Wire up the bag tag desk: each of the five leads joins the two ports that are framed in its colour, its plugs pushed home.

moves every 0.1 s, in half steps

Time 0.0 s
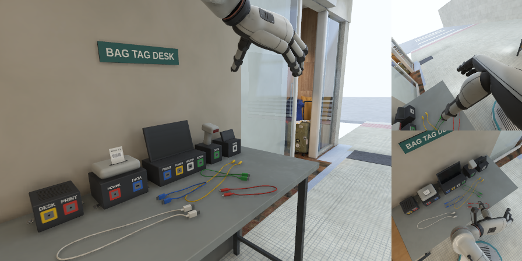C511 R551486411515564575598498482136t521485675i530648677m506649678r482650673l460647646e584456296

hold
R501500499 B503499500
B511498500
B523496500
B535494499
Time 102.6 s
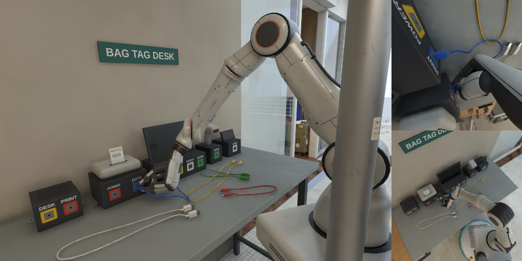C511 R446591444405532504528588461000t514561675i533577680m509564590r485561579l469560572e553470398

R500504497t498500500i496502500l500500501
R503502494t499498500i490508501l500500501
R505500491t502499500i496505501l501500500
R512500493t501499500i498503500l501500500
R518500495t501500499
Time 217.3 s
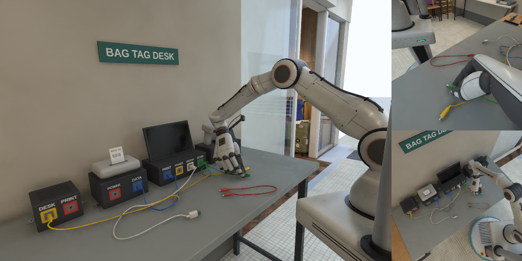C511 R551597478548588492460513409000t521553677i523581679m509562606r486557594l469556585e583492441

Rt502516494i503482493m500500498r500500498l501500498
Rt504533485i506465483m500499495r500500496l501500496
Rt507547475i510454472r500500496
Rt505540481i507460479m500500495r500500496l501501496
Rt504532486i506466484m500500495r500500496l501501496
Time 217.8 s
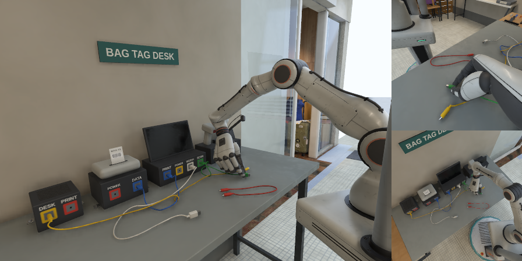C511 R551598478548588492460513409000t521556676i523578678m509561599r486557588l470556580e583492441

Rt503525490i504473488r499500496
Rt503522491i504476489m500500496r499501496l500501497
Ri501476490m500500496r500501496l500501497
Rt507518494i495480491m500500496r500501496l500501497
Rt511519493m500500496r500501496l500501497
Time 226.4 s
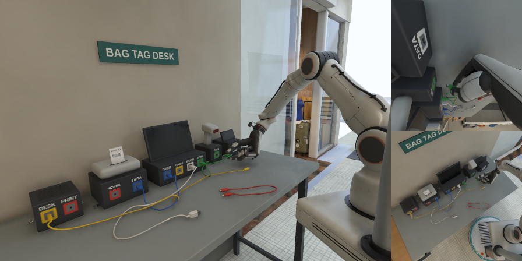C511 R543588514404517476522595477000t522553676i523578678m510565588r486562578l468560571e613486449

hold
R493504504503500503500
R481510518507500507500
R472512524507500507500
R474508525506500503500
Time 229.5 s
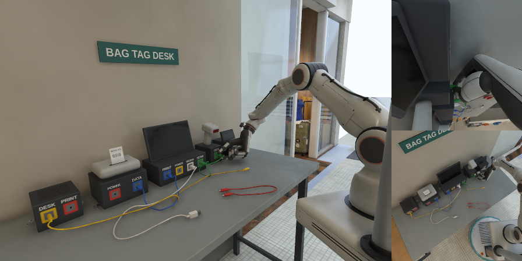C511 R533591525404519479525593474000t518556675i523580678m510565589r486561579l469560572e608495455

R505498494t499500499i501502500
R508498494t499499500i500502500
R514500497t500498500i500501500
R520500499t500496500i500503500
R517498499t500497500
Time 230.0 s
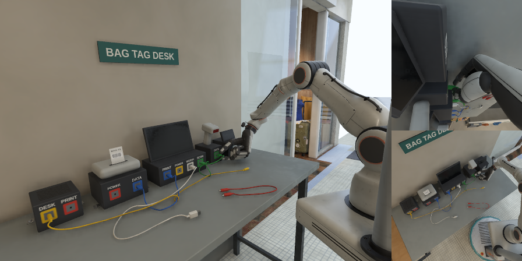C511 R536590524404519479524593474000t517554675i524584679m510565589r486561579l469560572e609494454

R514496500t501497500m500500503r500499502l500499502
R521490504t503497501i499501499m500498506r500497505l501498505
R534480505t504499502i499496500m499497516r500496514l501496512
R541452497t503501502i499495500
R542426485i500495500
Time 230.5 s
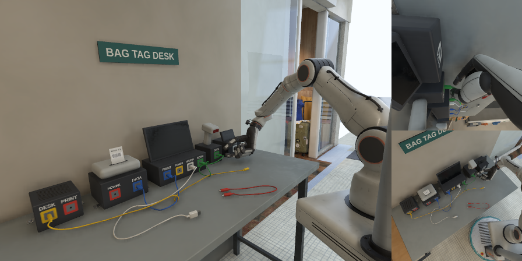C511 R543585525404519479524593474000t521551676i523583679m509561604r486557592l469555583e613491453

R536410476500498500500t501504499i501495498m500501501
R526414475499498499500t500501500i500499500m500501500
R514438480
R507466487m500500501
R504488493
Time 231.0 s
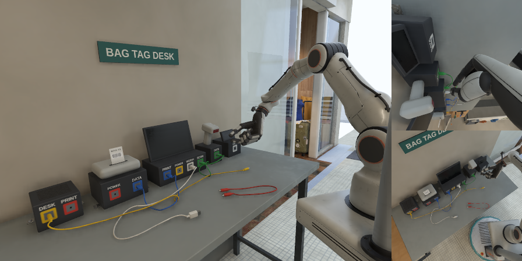C511 R549567520404520479525593474000t521552677i523581679m509562605r486557594l469555584e617480443

hold
hold
hold
hold
Rt500493501i499510502
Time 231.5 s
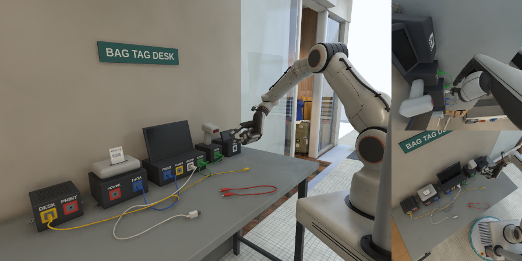C511 R549566519404520478525593474000t521552677i523581679m509562606r486557594l469555584e617480444

R501498499t499473504i497532504
Rt500454502i497550501
Rt501443497i499552496
Rt501457495i501537494
hold
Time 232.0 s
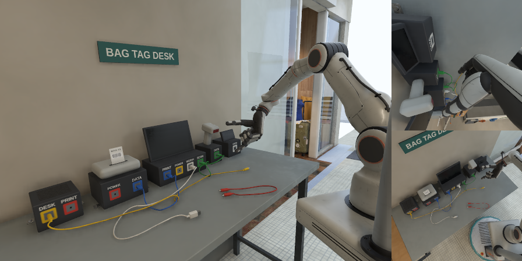C511 R549566519404519478525593474089t522492677i520643678m509562606r486557594l469555584e617480444

hold
hold
R501502496494508500500t500502501i500497501
R501502493489520500500t500508501i500491501
R504502487482538499500t500512501i500488501
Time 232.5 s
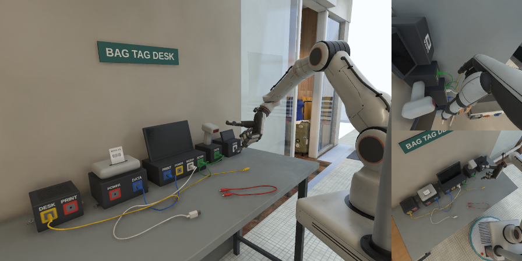C511 R549566519403519484523592468095t521486676i521642678m509562606r486557594l469555584e617479442

R505502483474552498500t500513501i500488500
R505502480470558500500i500490500
R502502480467560500500i500489500
R501502479469560498500t500501498i500489500
R499502477467562500500t500502498i500489500
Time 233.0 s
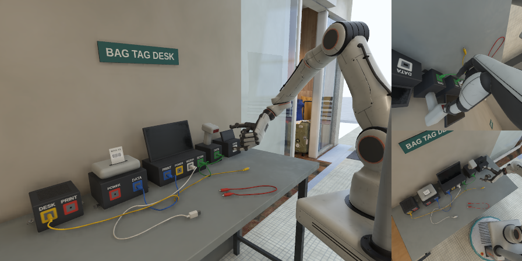C511 R550567517410523536494577436070t522500677i521621678m509562606r486557594l469555584e620468428

R498500479469562501500t500508499i500489497
R498500479468562502500t500512500i500489490
R497500480469562504500t499512500i501488482
R495500482470562505500t500512500i502489482
R495500482469562507500t500511496i502490489
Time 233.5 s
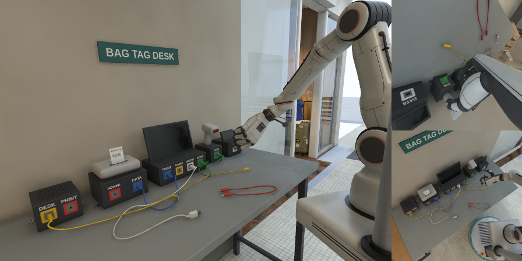C511 R551569514444537574450555433043t521517677i523600658m509562606r486557594l469555584e620460410

R495500485469560509500t500510490i502490496
R494500486472560512500t501511482i501490499
R494500486474560514500t501510482i501488500
R494500486472562515500t502511488i502488500
R494500489474560516500t502510495i501495500
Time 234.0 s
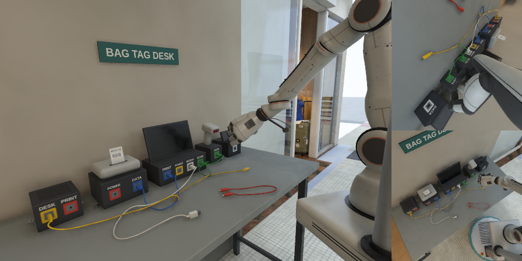C511 R551570511482554582415534459019t523533656i525586657m509562606r486557594l469555584e620457398

R494500492474560519500t501508499i500495500
R496500493474562519500t501505500
R496498493475562521500t500507500i500497500
R496498496479560522500t500511500
R497498497482554522500t500502499i501497499m500500499l501500500
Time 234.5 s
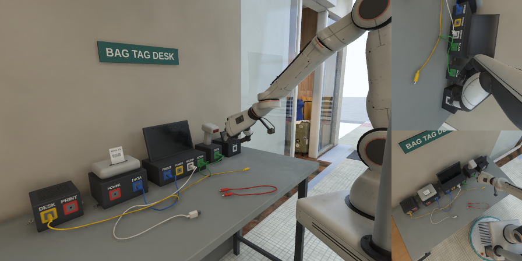C511 R552571508517574565402510515002t524548655i526581657m509562606r486557594l469555584e619457395

R498498496484550520500t501506496i502491495m500500496r500500497l501501498
R500496497486548520500t500502500i500500499m499500500r500500501l501500500
R501498499489554523500t500504501i499503501m500500502r500500501l500500501
R501498499490562526500t500503502
R501498499490564526500t500505498i500495498m500500498r500500498l500500499
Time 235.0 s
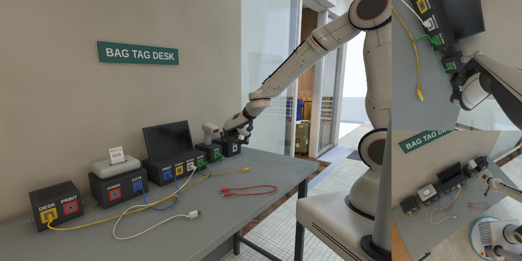C511 R553572506528587541422495563000t525552655i526580656m509562606r486557594l470555585e616457395

R503500497491554522500t500501500i500500501m500500499r500500499l501500500
R501502499498528511500i500501501m500500501r500500501
Rm500500502r500500501l500500501
hold
R501500499
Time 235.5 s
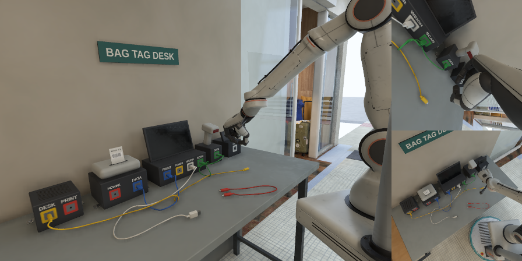C511 R553573506528590534436492576000t525553655i526580657m509562606r486557594l470555585e615457396

R501500499499510504500
R503502497495536514500
R506504497492556523500
R506504497494564524500
R507504496494566524500
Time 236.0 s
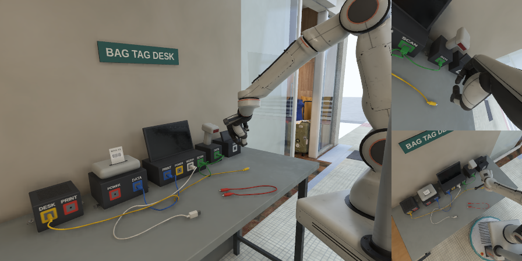C511 R554573504523596518475488596000t525553655i526580657m509562606r486557594l470555585e612458398

R505502494495566523500
R507504493495568523500
R507506493496568521500
R508506494498566520500
R507504493499568518500
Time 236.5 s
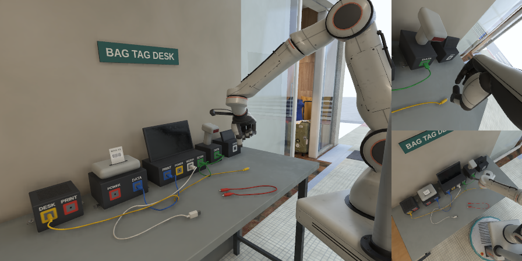C511 R555575502508600504539493592000t525553655i526580657m509562606r486557594l470555585e606460403

R508506491499568518500
R508506491501568517500
R508506491501570517500
R505506491500568514500
R505506491500570511500
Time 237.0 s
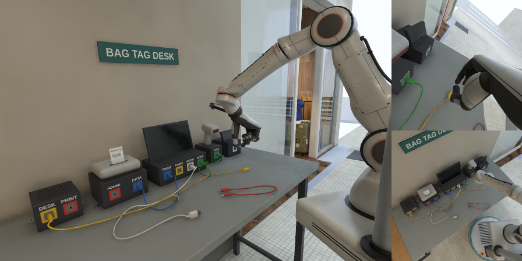C511 R556576499494600505588502548000t525553655i526580657m509562606r486557594l470555585e599464410

R505506491502570510500
R505506491502568510500
R504506490500570508500
R504506490500570506500
R503506491500572506500
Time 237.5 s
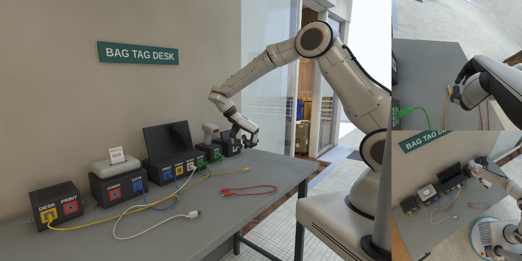C511 R557577497493599513598509484000t525553655i526580657m509562606r486557594l470555585e592470418

R504506493499572504500
R503506494497570500500
R503508494496570499500
R503510494494570497500
R501514496493570496500
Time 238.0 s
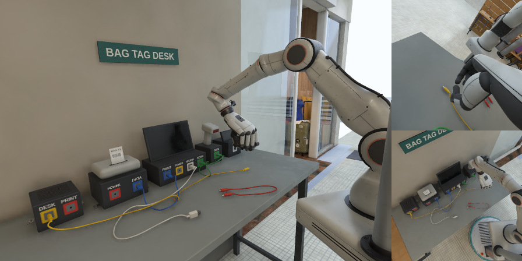C511 R557578495503599512567507426000t525553655i526580657m509562606r486557594l470555585e589479430

R501520499491564495500
R503522500491548495500
R504522501493526496500
R503518500
hold
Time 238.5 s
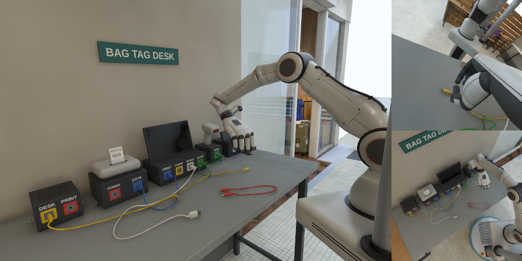C511 R558584495510599504543499409000t525553655i526580657m509562606r486557594l470555585e587487439

hold
hold
hold
R503526500t500496500i499504500
R503552500500500503500t500495500i499506500
R504572498503500506500
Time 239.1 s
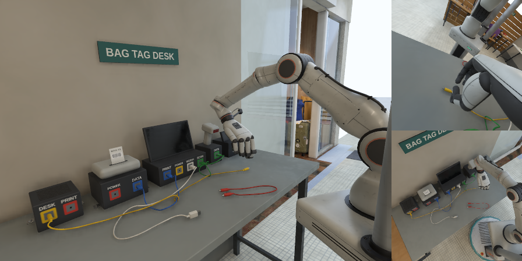C511 R558589495510599504543500410002t525550655i525584657m509562606r486557594l470555585e587489440

R503570500506500505500
R501560499504500504500
R501542499
R501524499
R501512499
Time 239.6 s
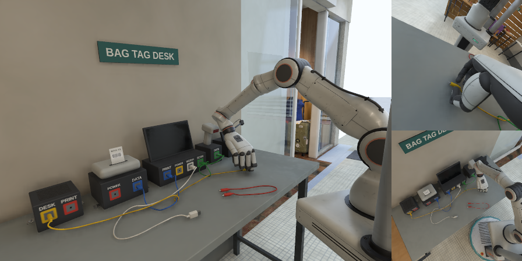C511 R558603495507600507542503410005t525548655i525586657m509562606r486557594l470555585e585492442

R501506499
hold
hold
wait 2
R500504500
R500506500
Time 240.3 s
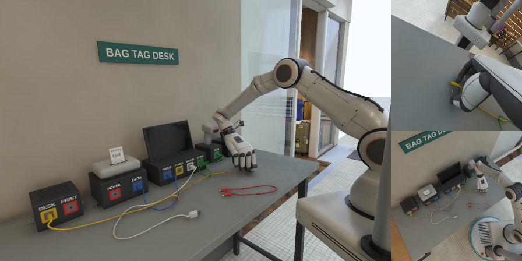C511 R558604495507600507543503410005t525548655i525586657m509562606r486557594l470555585e585492442

R501500499
hold
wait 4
Rt500503500i500499500
R501502499t500507500i501495500
hold
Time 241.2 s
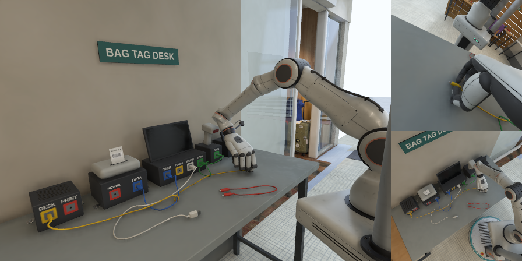C511 R558604494507600507543503410001t525550655i526585657m509562606r486557594l470555585e585492442

R501502499i500495500
Rt500498500i499500500
Rt501508495i501490495m500500498r500500498l501500498
Rt503519489i504481489m500499495r500500496l501501496
Rt504527484i506475484r500500496
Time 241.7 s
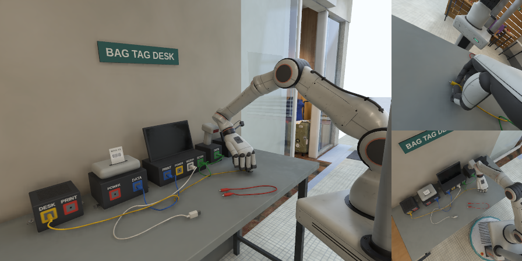C511 R558604494507600507543503410000t525554653i526580656m509561603r486557592l470556583e585492442

Rt504525485m500500495r500500496l501501496
Rt503526485i505475484m500500495r500500496l501501496
Rr500500496
Rt502520490i504481489
Rt501507497i501493497m500500501r500500501l500500501
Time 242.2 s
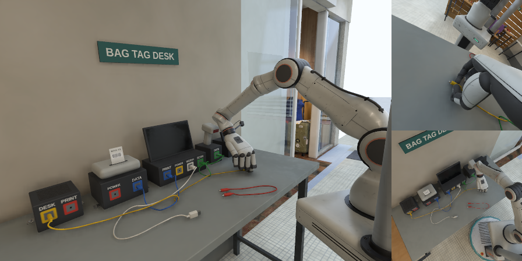C511 R558604494507600507543503410000t525555653i527580656m509561597r486557586l470557578e585492442

Rt500499500i499500500m500500503r500500503l500499502
Rt500498500i500501500
Rt500498499i500502499r500500501
Ri500501499
Rt500499500
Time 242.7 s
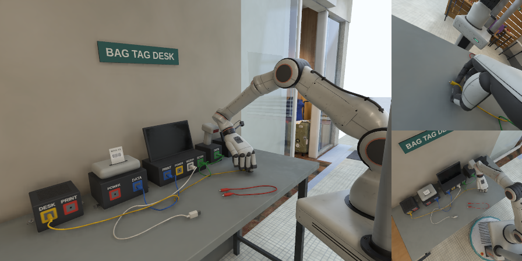C511 R558604494507600507543503410000t525553653i526582656m509561599r486557589l470556579e585492442

hold
hold
R500502500
Rt500501501i500499501m499501506r499500505l500499505
R501502499t499504501i500497501
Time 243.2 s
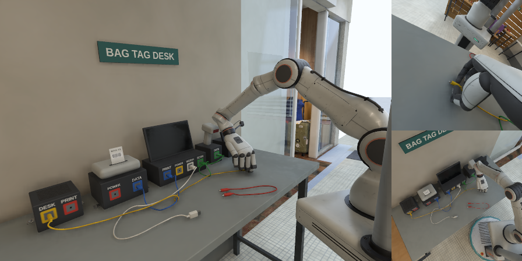C511 R558604495507600507543503410000t525552654i526582655m509561601r486557590l470556581e585492442

R501504499i500502501
Rt501508496i501492496m500501500r500501499l500501500
Rt503518490i504483490m500500496r500500496l501501497
Rt504525484i505475484l501501496
Rt504524486m500500495r500500496l501501496
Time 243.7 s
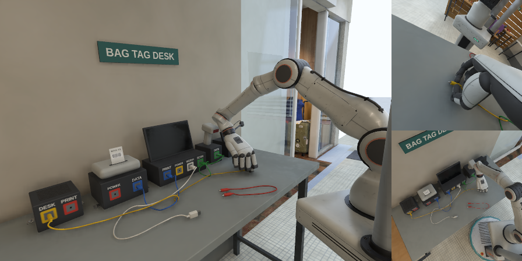C511 R558605494507600507543503410000t525555653i530580655m509562602r486557591l470556582e585492442

Rt504525485i501476485m501500495r500500496l501501496
Rt505525486r500501496
Rm500500496r500501496l500501497
Rm500500496r500501496l500501497
hold
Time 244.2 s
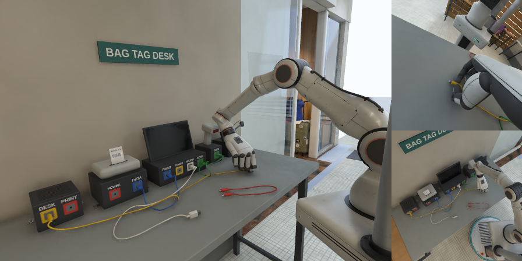C511 R558605495507600507543503410000t524556653i527580655m509562595r486558584l469558576e585492442

Rm500500496r500501496l500501497
R501502499
R501498499m500501497r500502498l500501498
R501492499
R501478499m500502498r499502499
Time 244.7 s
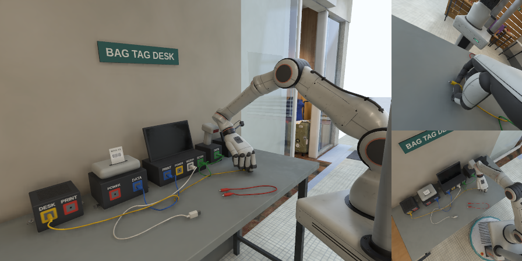C511 R558604494507600507543503410000t524556653i526580655m509563590r486560580l469559573e585492442

R497460497501496501500
R481438485501482501500
R462426470500466500500
R445436456500450497500
R433454448501440496500
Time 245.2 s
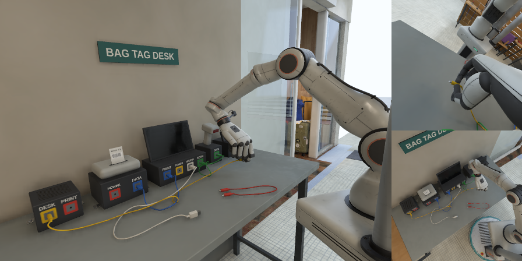C511 R550588489504600509563504423000t524556653i526580655m509564589r485560580l469559573e584484433

R426468444501436496500
R427474443501436496500
R429480444503436497500
R428484446501436499500
R428488446500436497500
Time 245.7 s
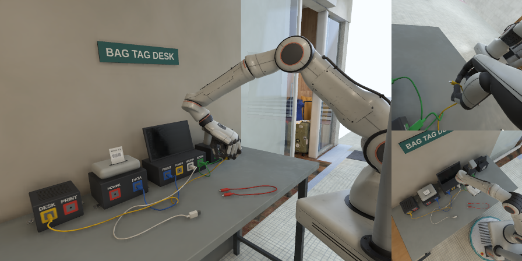C511 R532582476501599512594503467000t524556653i526580655m509564589r485560580l469559573e576479417

R426492444501434499500
R428498446501434499500
R428502446501434499500
R425512446501432499500
R428522451503438500500
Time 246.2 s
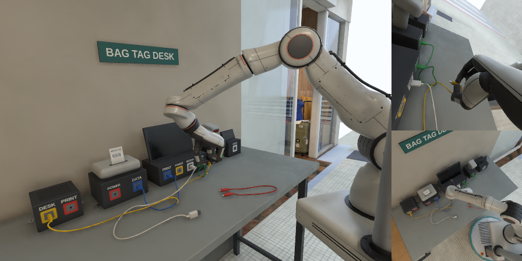C511 R509582460496599511593500535000t524556653i526580655m509564589r485560580l469559573e571477403

R438538469501452501500
R457548493500470503500
R476538505
R489520509500498503500
hold
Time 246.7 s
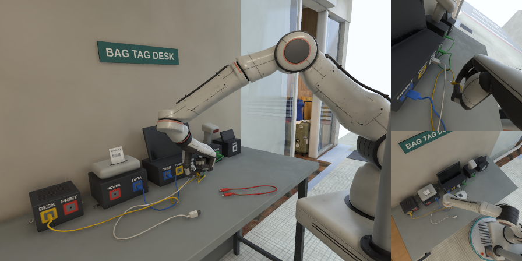C511 R498591456493599510581500558000t524556653i526580655m509564589r485560580l469559573e566481400

R502502504t506525486r500501499
hold
hold
hold
hold
R503500503
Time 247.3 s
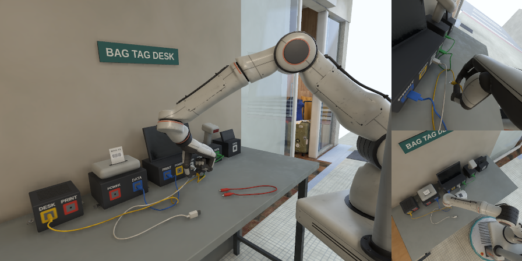C511 R498591457492599510582500558000t524556653i526580655m509564589r486561579l469559572e566481400

hold
hold
hold
R488510516500498500500
R473518532
R459520547499498499500
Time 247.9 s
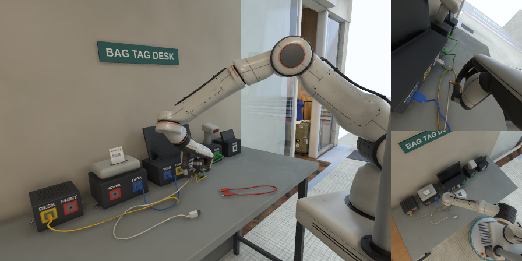C511 R495593461493599510581500558000t524556653i526580655m509564589r486561579l469559572e564484402

R452514554
R459508549t504526485i505475484
R471504536
R480500525
R488500516
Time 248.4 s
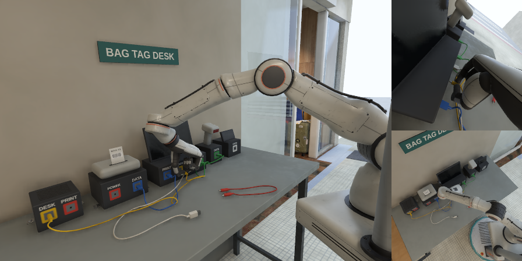C511 R485595471494599509581500559000t524556653i526580656m509564589r486561579l469559572e556496408

R492498512
R496498507
R496500507
R495500509
hold
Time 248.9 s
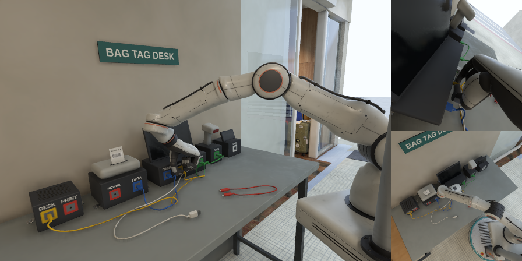C511 R483595474493599509581500559000t523557653i526581656m509564589r486561579l469559572e555498409

hold
hold
hold
R496498507
R493498510
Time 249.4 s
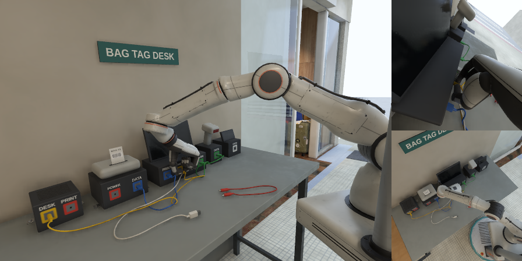C511 R483595474493599510581500559000t523557653i526581656m509564589r486561579l469559572e555498409

hold
hold
R493498510
R491498513
R488498516
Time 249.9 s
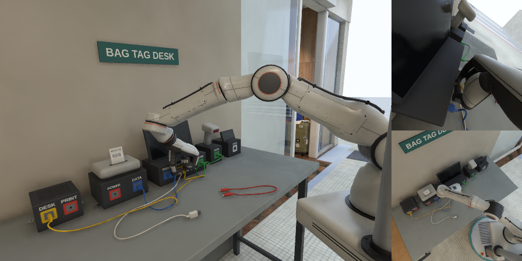C511 R482595475493599509581500558000t522557653i526581656m509564589r486561579l469559572e554499410

R486498517
hold
R492498512
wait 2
R496500507
R500500503
